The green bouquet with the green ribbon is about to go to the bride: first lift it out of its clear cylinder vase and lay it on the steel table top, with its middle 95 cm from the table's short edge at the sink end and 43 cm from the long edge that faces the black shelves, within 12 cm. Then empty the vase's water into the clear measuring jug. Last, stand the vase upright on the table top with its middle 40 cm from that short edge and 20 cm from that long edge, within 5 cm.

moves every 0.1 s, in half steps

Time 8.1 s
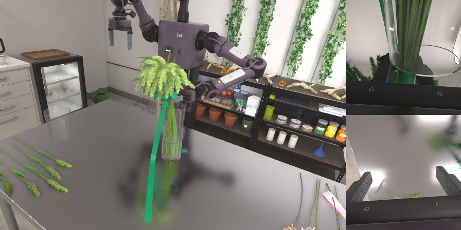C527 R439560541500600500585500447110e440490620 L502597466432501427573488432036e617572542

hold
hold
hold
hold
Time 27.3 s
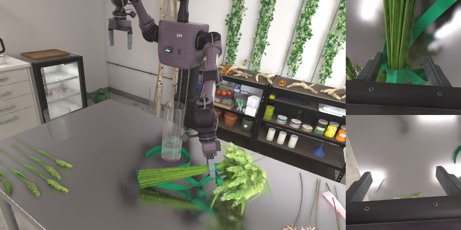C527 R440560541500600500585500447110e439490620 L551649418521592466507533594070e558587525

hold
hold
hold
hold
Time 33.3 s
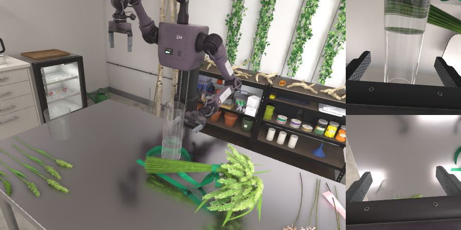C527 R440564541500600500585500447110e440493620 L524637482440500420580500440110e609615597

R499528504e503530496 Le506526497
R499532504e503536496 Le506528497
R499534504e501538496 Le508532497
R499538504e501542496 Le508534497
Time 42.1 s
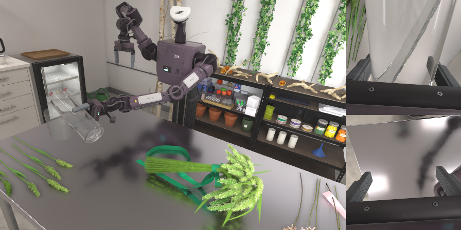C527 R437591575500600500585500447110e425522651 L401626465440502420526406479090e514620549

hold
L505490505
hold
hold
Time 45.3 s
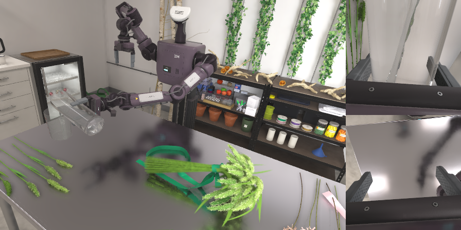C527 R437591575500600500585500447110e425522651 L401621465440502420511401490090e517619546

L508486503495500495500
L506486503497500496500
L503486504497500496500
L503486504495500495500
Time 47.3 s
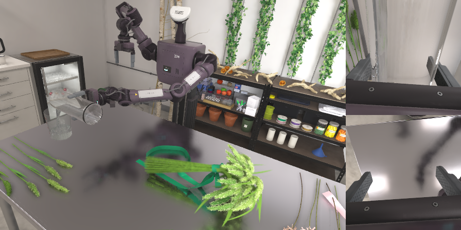C527 R437591575500600500585500447110e425522651 L400614466440502420494400502090e517615543

L501478508491500489500
L499474508489500489500
L497474508490500487500
L497474510490500485500
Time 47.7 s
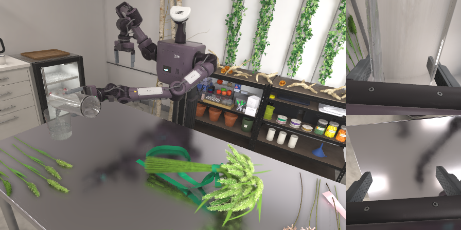C527 R437591575500600500585500447110e425522651 L399610467441502420485402509090e516613542

L497472510488500484500
L495472509488500486500
L495476509489500489500
L497480508493500489500
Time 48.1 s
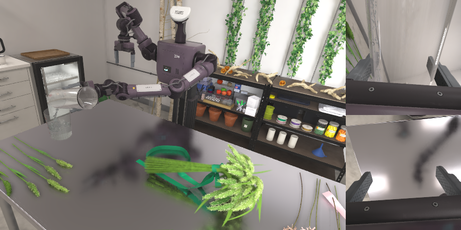C527 R437591575500600500585500447110e425522651 L397605468441502419473405518090e515609541

L499486508495500491500
hold
hold
L506494501498500500500
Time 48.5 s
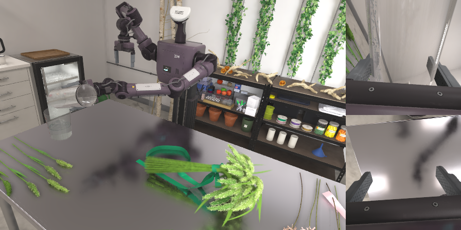C527 R437591575500600500585500447110e425522651 L396604469441502419471406519090e514608541

hold
L506492503
hold
hold
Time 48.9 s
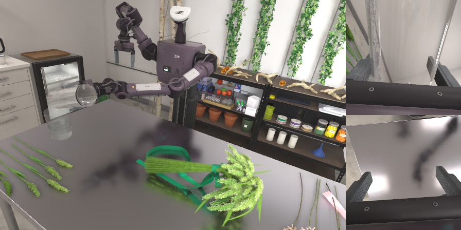C527 R437591575500600500585500447110e425522651 L396604469441502419470406520090e514608541

hold
hold
hold
L510494503
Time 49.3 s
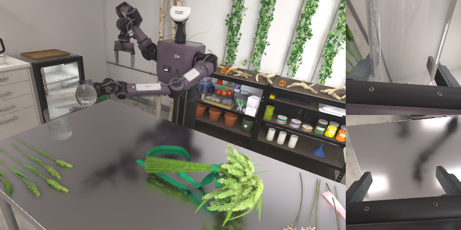C527 R437591575500600500585500447110e425522651 L396604469441502419470406520090e514608541

L512492504
hold
hold
L506494503
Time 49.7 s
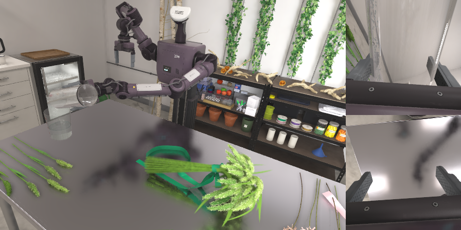C527 R437591575500600500585500447110e425522651 L397604469441502419471406520090e515609541

hold
hold
hold
L513496508503502506500
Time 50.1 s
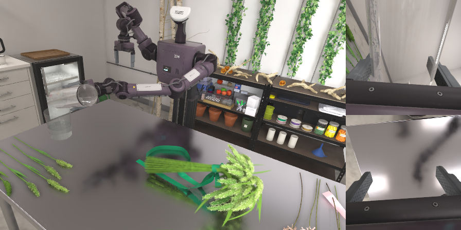C527 R437591575500600500585500447110e425522651 L397604469441502419471406519090e515609541

L520500517508502513500
L527506524515502520500
L528508530519502525500e525532497
L534510531521502527500e528536500
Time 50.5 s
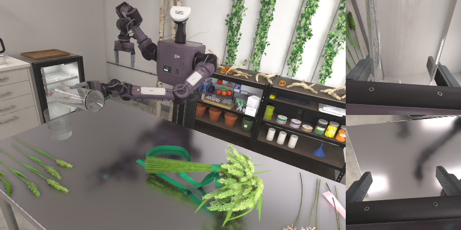C527 R438591575500600500585500447110e425522651 L402607474439502421487401507090e521616539

L534510533520502529500e527538506
L534510533520502529500e527540510
L532512533520502529500e527540512
L534512533522502529500e526540514
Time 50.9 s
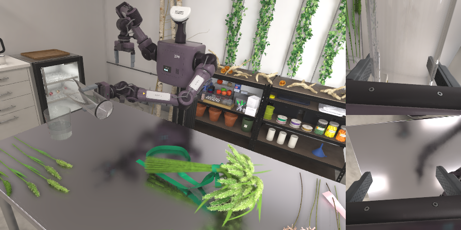C527 R437591575500600500585500447110e425522651 L408610480438502422507401492090e528625541

L534512533522504529500e528540518
L536512535522504529500e530538520
L538512535522502529500e529538522
L535512539522502529500e527538524
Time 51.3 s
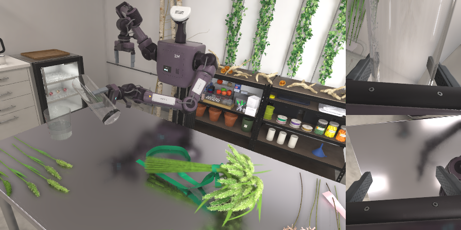C527 R438591575500600500585500447110e425522651 L416614487435502424528408473090e535635545

L535514539522504529500e529538526
L537514539520504529500e533536529
L539512541522502529500e532534531
L541512544523502527500
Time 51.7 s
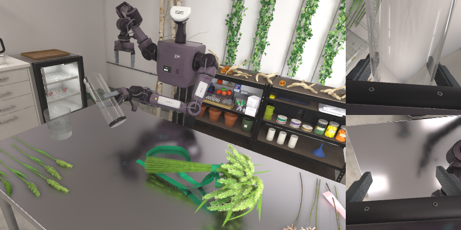C527 R437591575500600500585500447110e425522651 L425618497433501425549425455090e543643551

L538514545523504527500
L540514546525504527500
L540516546525504527500
L542516548523502527500
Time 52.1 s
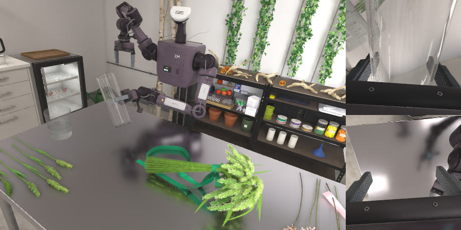C527 R438591575500600500585500447110e425522651 L434623506431501428561447441090e551650560

L542516550523502527500
L542516552525504527500
L542520552525504527500
L540520550523504525500
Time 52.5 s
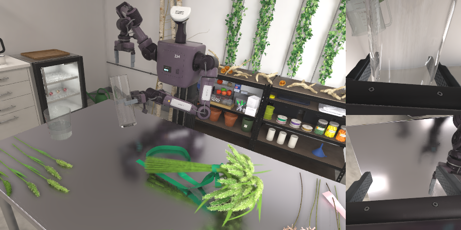C527 R438591575500600500585500447110e425522651 L443628517429500429568473432090e561655570

L538520547521504523500
L535520543519502521500
L527520536516502518500e533502523
L520520529512502514500
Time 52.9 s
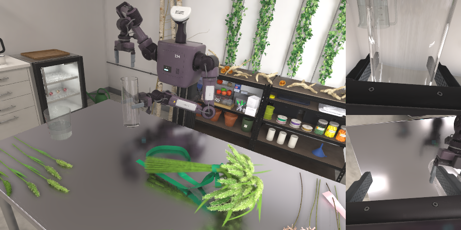C527 R438591575500600500585500447110e425522651 L449633525428500431569494428090e570657577

L517520522509502509500
L514520516505502507500
L509516509503502504500
L503508504
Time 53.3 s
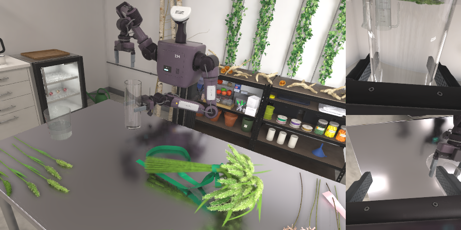C527 R438591575500600500585500447110e425522651 L452637528427499432568500427090e575657580

L502500502
hold
hold
L502496502
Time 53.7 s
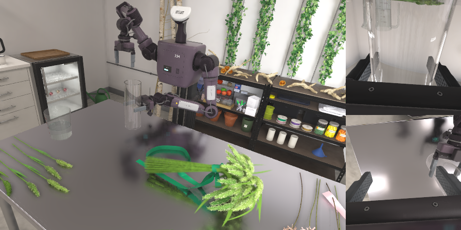C527 R438591575500600500585500447110e425522651 L451637528427500432568500427090e575657580

hold
hold
hold
hold
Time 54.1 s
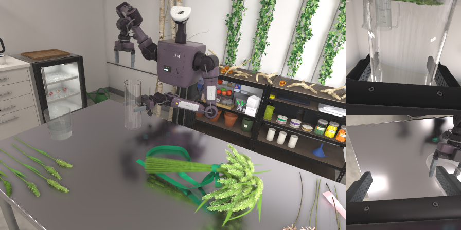C527 R438591575500600500585500447110e425522651 L451637528427500432568500427090e575657580

hold
hold
hold
L502498500500500500520
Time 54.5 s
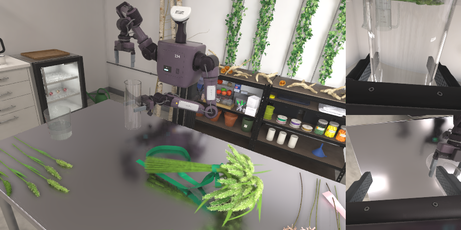C527 R438591575500600500585500447110e425522651 L451637528427500432568500427090e575657580

hold
hold
hold
hold
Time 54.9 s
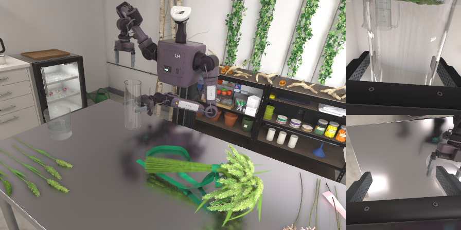C527 R438591575500600500585500447110e425522651 L451637528427500432568500427110e575657580

hold
hold
hold
hold
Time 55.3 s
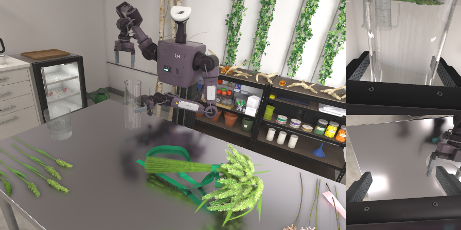C527 R438591575500600500585500447110e425522651 L451637528427500432568500427110e575657580

hold
L500502502
hold
hold
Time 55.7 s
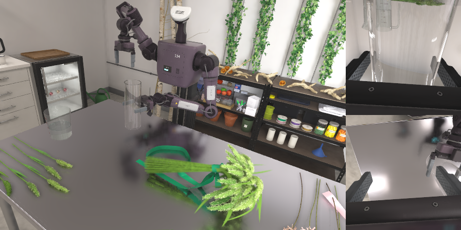C527 R438591575500600500585500447110e425522650 L451638528427500432568500427110e574657580

hold
Le501496480
Le501490450
L502498500e499484429
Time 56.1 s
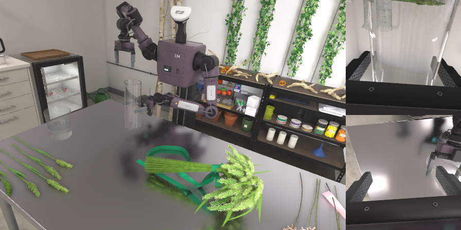C527 R438591575500600500585500447110e425522651 L451637528427500432568500427110e575656575

Le496478425
Le493474429
Le491472430
Le487470434
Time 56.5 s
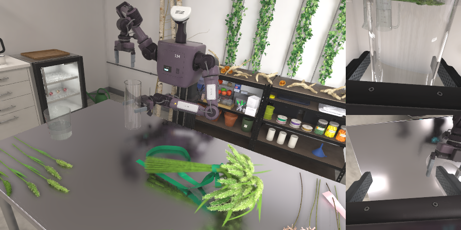C527 R438591575500600500585500447110e425522651 L451637528427500432568500427110e573650559

Le484468435
Le482464439
Le479462443
L505498505e480466451
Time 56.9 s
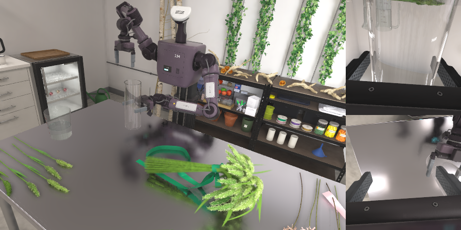C527 R438591575500600500585500447110e425522651 L451637528427500432568500427110e569643546

L516498514e497484477
L531496528e515506508
L547490545
L555486554
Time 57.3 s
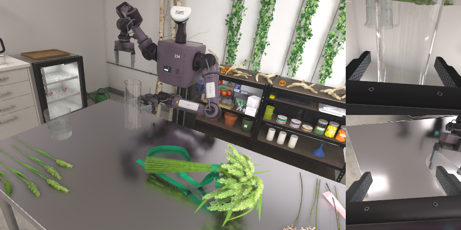C527 R438591575500600500585500447110e425522651 L459636535427500432568500427110e572642545

L555488554
L550490547
L540490536
L527492526
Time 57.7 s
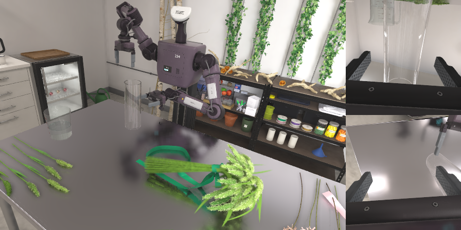C527 R438591575500600500585500447110e425522651 L468634544427500432568500427110e577645550

L515496512e502500500
hold
hold
L502498502
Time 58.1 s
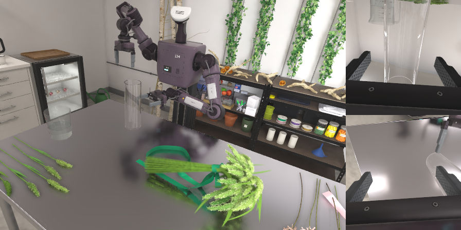C527 R438591575500600500585500447110e425522650 L469634545427500432568500427110e578645551

hold
L502498502
hold
hold
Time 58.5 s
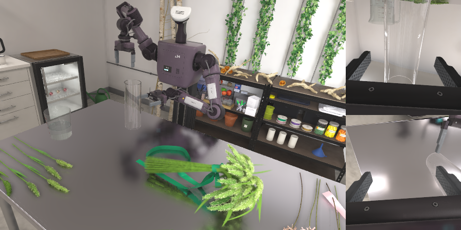C527 R438591575500600500585500447110e425522651 L469634545427500432568500427110e578645551

hold
hold
hold
hold
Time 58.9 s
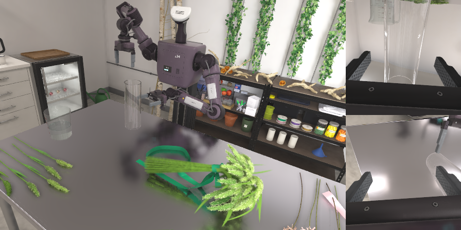C527 R438591575500600500585500447110e425522651 L469634545427500432568500427110e578645551

hold
hold
hold
hold
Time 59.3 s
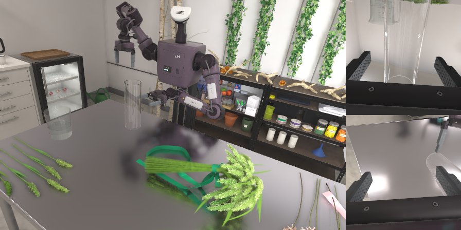C527 R438591575500600500585500447110e425522651 L469634545427500432568500427110e578645551

done
